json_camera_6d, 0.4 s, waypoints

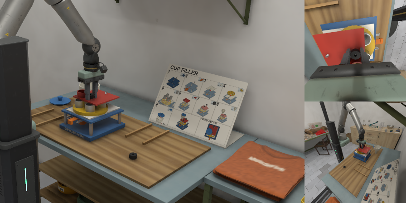R -266 -23 1769, -5 94 35, -66 23 -72, 29. Base. Camera 1590, 5 -93 -35
{"arm": {"position": [-0.266, -0.023, 1.769], "rotation": [0.750, 0.269, -0.604, -0.659, 0.230, -0.716], "gripper": 0.029}, "base": [0.000, 0.000, 0.000]}

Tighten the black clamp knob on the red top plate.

{"arm": {"position": [-0.270, -0.022, 1.767], "rotation": [0.079, 0.354, -0.932, -0.995, -0.025, -0.094], "gripper": 0.000}, "base": [0.000, 0.000, 0.000]}
